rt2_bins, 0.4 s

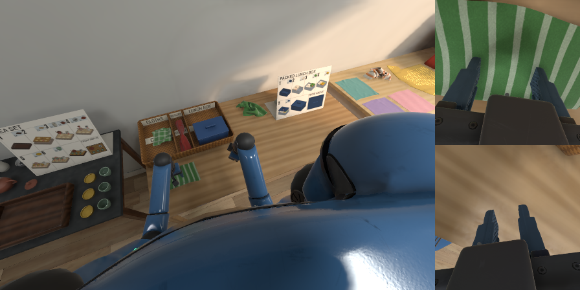R 403 -230 901, 26 1 -97, 69 -70 18, 29. L 441 107 782, 0 0 -100, 1 -100 0, 67. Base. Camera 94 -24 1597, 49 -18 -85, -35 -94 0

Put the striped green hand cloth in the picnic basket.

0 128 128 128 128 128 128 176 128 128 119 128 128 128 80 128 128 128
